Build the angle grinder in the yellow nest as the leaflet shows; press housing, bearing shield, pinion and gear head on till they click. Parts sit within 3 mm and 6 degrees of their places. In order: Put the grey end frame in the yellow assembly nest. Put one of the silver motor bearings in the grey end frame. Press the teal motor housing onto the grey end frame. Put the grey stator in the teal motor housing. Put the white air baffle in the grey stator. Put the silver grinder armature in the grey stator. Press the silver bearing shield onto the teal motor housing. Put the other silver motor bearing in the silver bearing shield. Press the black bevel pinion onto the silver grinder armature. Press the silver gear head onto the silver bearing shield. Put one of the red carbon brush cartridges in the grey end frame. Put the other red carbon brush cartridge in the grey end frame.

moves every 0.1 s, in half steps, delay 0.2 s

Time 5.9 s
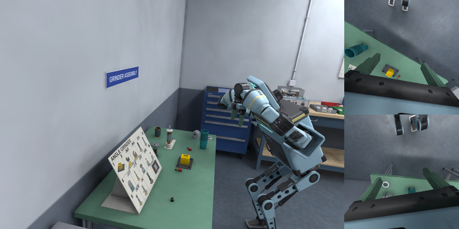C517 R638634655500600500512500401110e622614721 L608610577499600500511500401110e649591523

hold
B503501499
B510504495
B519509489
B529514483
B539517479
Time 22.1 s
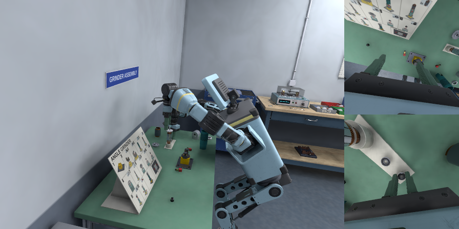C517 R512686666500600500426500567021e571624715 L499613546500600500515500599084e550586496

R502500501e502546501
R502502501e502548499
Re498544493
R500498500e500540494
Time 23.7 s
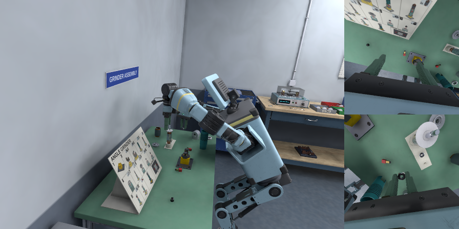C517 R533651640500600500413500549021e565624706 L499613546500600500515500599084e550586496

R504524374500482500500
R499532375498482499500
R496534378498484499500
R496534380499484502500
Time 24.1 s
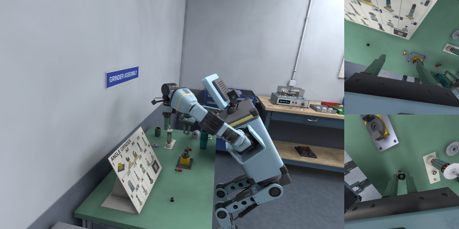C517 R535654610501600500406500535021e554623680 L499613546500600500515500599084e550586496

R496534386499484502500
R495530396498486501500
R496522422498490501500
R498516451499494502500e503512449
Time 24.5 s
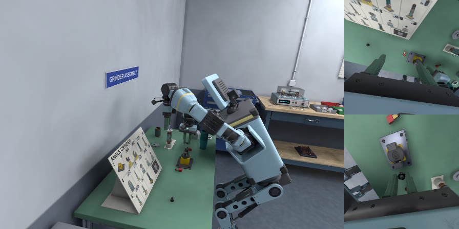C517 R535661585501600500403500524021e552624658 L499613546500600500515500599084e550586496

R498508479
hold
hold
R500500500
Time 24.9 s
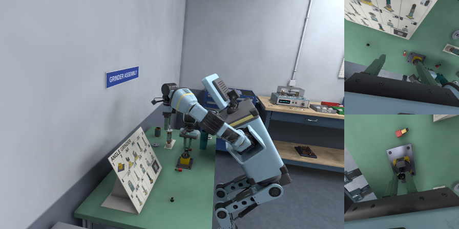C517 R534663579500600500402500522021e552625651 L499613546500600500515500599084e550586496

R500502500
R498512499
R498524501e499504504
R496536501e499498510
R496540501498500499500e499504512
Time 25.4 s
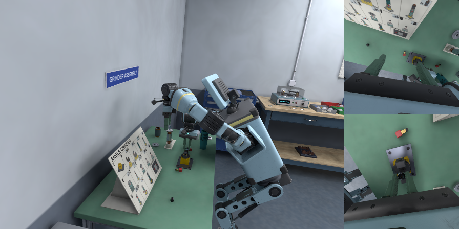C517 R534664578500600500402500522021e552626651 L499613546500600500515500599084e550586496

R496534501
R498524499
R500518500
R500516500
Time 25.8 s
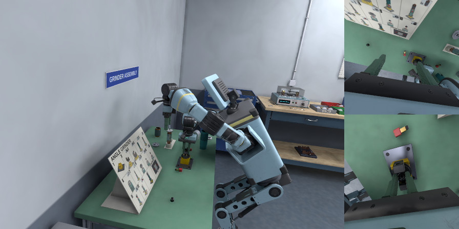C517 R534671579500600499402500522021e552627653 L499613546500600500515500599084e550586497

hold
hold
hold
hold
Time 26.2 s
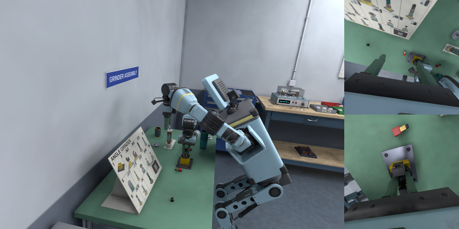C517 R534675579500600499402500522021e552629653 L499613546500600500515500599084e550586497

R500500500500500500514
R500500500500500500507
hold
hold
R500496500
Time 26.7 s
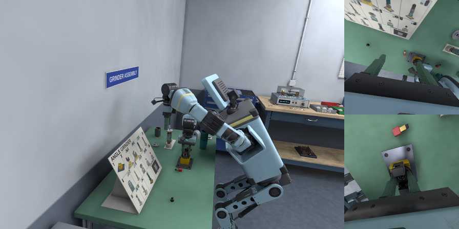C517 R534675579500600499402500522028e552629653 L499613546500600500515500599084e550586497

R500480500
R500456500e502462501
R500432508e503440509
R499418525e504426520
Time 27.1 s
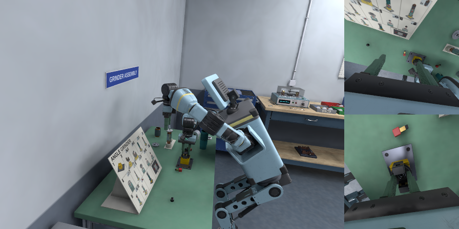C517 R533670579500600499402500522028e552625653 L499613546500600500515500599084e550586497

R500422556e508430552
R499432589 L501498502500500500494
R497438610e512462600 L512496516
R497438616e524450603 L525494535
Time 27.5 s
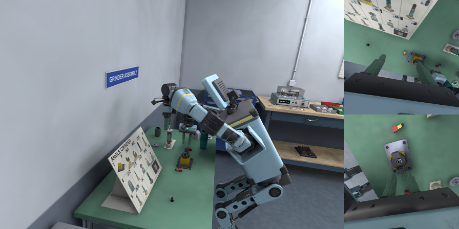C517 R533654590500600500402500522028e553611664 L499613546500600500515500599077e550587497

R499436616500498500500e533444601 L545494559e494494515
R500438615e543448596 L560496578e489494522
R497438616e543460588 L569502591e487490530
R497438616e542476583 L574510597e482494539
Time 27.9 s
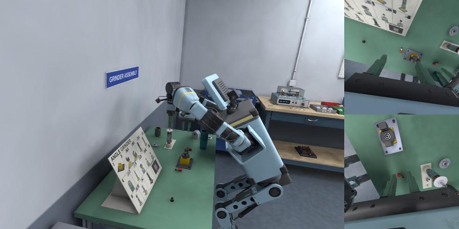C517 R533642612500600499402500521028e558603680 L506612556500600500515500599078e550585498

R499438616e544484576 L575522599e479496544
R499438616e554470570 L576530597e473504550
R497436616e557468563 L574536595e473504555
R497438616e553478555 L572544594
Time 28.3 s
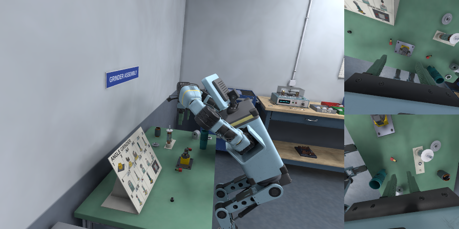C517 R532629637500600499402500521028e567597699 L522615576500600499515501599078e547584506

R499444616 L570546594e473506569
R498448618 L571546592e473510578
R497456622e546496543 L571548592
R497466624e553486539 L571548592502502501500e484510591
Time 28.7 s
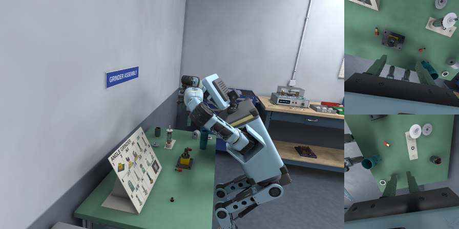C517 R531615665500600499402500521028e581592714 L539626599500600499515501599078e540585524

R498484620e552488536 L570548594e483522599
R499500610e544500534 L570548594
R498508583e530506526 L571546592
R499508554e518506516 L570546589
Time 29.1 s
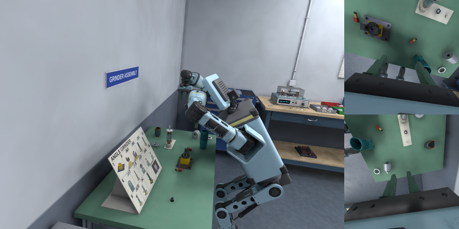C517 R531610688500600499402500521028e589590720 L553635617500600499516501599078e537586539

R499504525e508502507 L565544584
Re504498501 L556540577
L543530559
R499500498500498500500 L529518538
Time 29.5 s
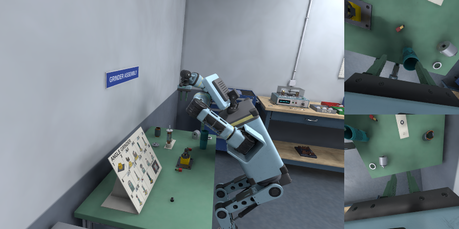C517 R531611698500600500402500521028e594591724 L568645638500600499515501599078e541588566

L512508516
hold
R500500500 L498500499
hold
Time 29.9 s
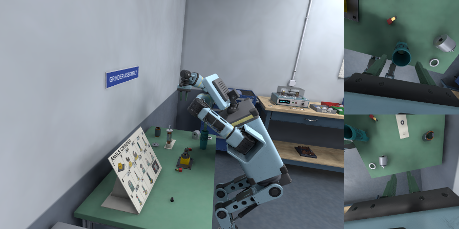C517 R530611698500600500402500520028e594591724 L572648642500600500515500599078e543589571

L500502500
L502512501
L502524499
L502538499
L502546499
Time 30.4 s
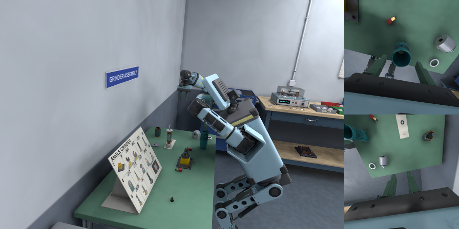C517 R530611698500600500402500520028e594591724 L572649643500600500515500599078e543589571

L500546500
L500538500
L500528500
L502520501
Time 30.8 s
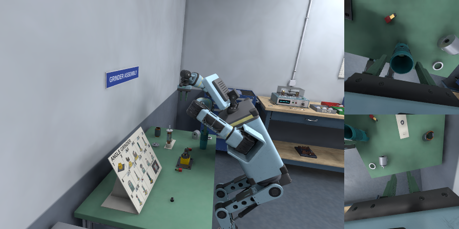C517 R530611698500600500402500520028e594591724 L573658642500600500515500599078e542593573

L500510500
L500504500
hold
L500500500500500500472
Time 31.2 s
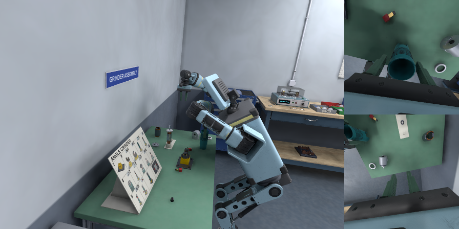C517 R530611698500600500402500520028e594591724 L573662642500600500515500599078e541595573

hold
hold
hold
hold
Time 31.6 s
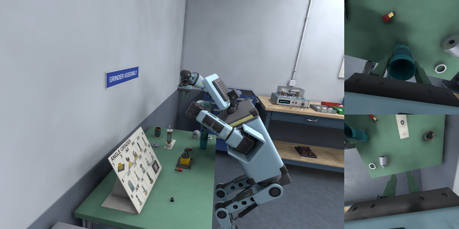C517 R530611698500600500402500520028e594591724 L573663642500600500515500599059e541595573

hold
L500482500
L497462497500504500500
L490450485500512500500
L480450469500524500500
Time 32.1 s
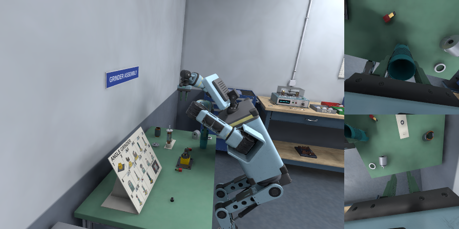C517 R530611698500600500402500520028e594591724 L572659642500600500517500599058e541594572

L464452446500540500500
L453458426500554500500
L446458413501564498500
L441456410499568498500
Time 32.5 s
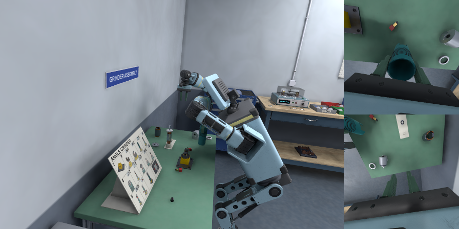C517 R530611698500600500402500520028e594591724 L566649631499600500543500590058e537592560

L440456407498568499500
L440456405500570500500
L440458405500570500500
L438460405498570499500
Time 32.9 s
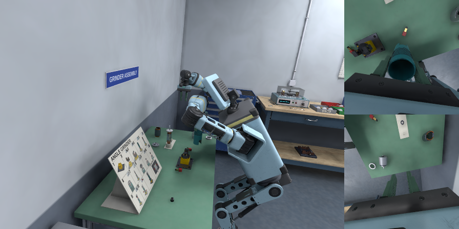C517 R530611698500600500402500520028e594591724 L553639611500600501582499557058e532597538

L438468405498572501500e512506403
L440478407500570500500e520502406
L448494416500560500500e524502413
L456508431500550500500e520508431
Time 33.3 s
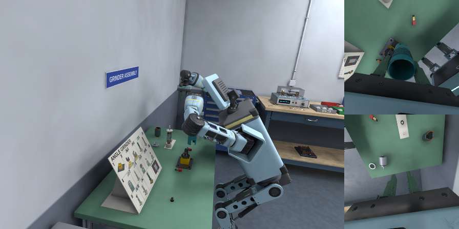C517 R530612698500600500402500520028e594591724 L542633593500600500599500515058e532599522

L468512453500536500500
L481510472500524500500
L491504487
L497500495
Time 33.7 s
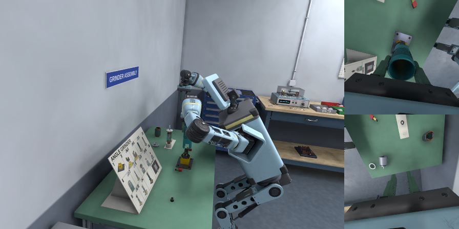C517 R530611698500600500402500520028e594591724 L533634580500600501598500480058e537603506

hold
hold
L502512501
L502524501498502501500
L502528501
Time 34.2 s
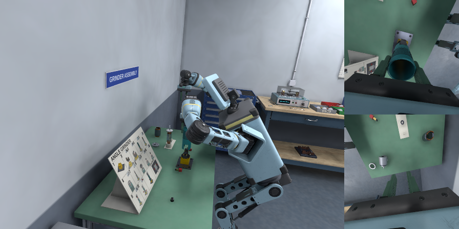C517 R530611698500600500402500520028e594591724 L533634579500600500598500479058e537603505

L502528501
L501532498
L500534500
L500530500
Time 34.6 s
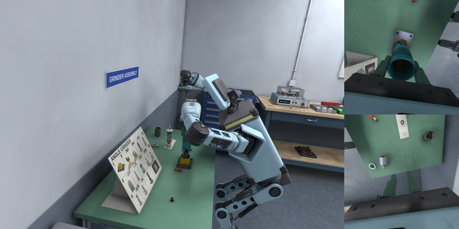C517 R530611698500600500402500520028e594591724 L533640579499600499598500478058e536605505

L500524500
L500520500
L500516500
L500510500
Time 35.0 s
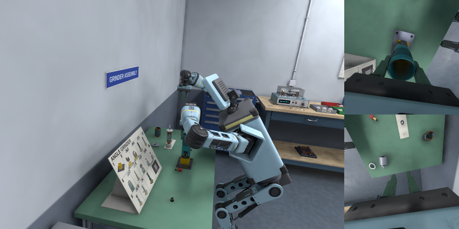C517 R530611698500600500402500520028e594591724 L533647579499600499598500478058e535609504

hold
hold
L500504500
L500500500500500500514
hold
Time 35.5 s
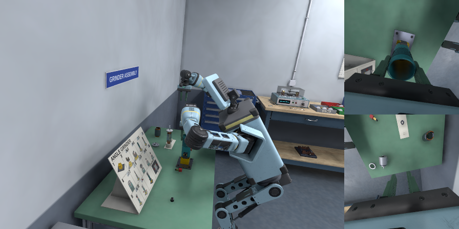C517 R530611698500600500402500520028e594591724 L533648579499600500598501478058e535610504

hold
hold
R498502499500500500479 L500496500
R486514498 L500480500
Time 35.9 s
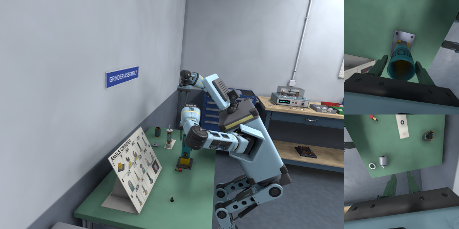C517 R530611698500600500402500520028e594591724 L533648579499600500598501478072e535610504

R471532493 L498458499
R451556490 L497430497500498500500e508462507
R434574485 L490414493500496500500e513452506
R422586483 L472418475500488500500
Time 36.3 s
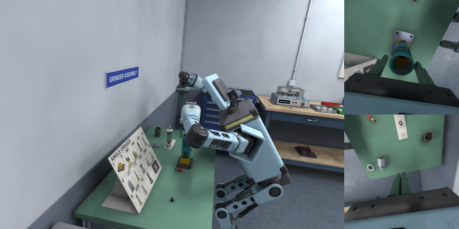C517 R526616697500600500402500520003e592592723 L533641579499600500598501478072e536608505

R416592481 L450432452500478500500
R414594479499502502500 L432440434501470498500
R414594479 L422442425500464500500e527472472
R414594481 L419444422498464499500e528468477
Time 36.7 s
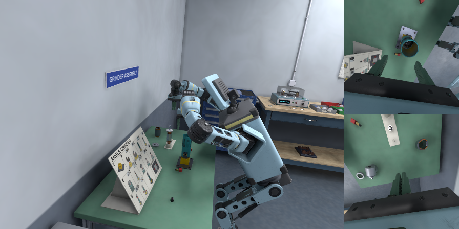C517 R510635693501600500402501520003e581599718 L525625572499600500600501490072e539600503

R416594481 L419448422499464502500e526468483
R420588481 L425466430499468502500e520474489
R430580483 L437484440498472501500e515482492
R447560489 L453500455498480499500e505494497
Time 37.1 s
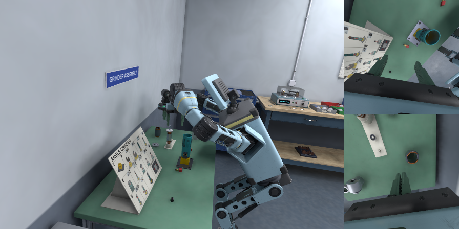C517 R490657688501600499402501521003e565611703 L507613553500600500598500519072e545594497

R465538492 L469508470500486500500
R482518497 L484506485499494502500
L495502494
hold
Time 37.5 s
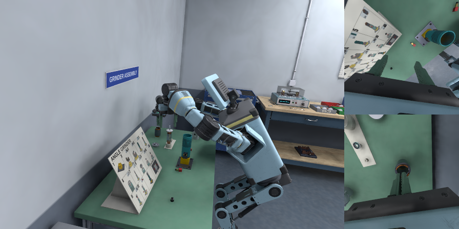C517 R481666686500600499402500521003e558616692 L499613546501600500595499530072e546593496

hold
R498514501
R498532501502500501500
R499544502
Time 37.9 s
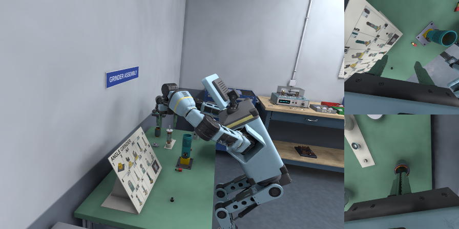C517 R481667687500600499402500521003e558616692 L499613546500600500595500530072e546593496

R499546502
R499538502
R498526499
R500512500
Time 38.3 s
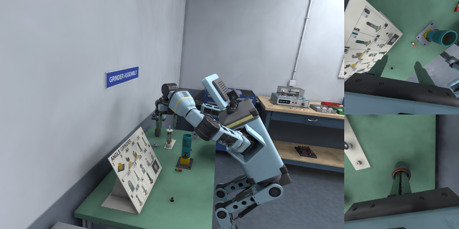C517 R481677687500600500402500521003e558621694 L499613546500600500595500530072e546593496

R501504498500500500514
hold
hold
hold
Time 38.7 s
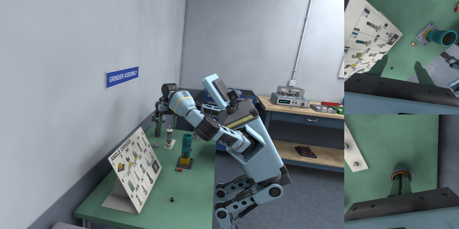C517 R481678687500600500402500521011e558622694 L499613546500600500595500530072e546593496

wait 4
R500482500
R501460496500502500500
R509434482500510500500
R523420465500522500500
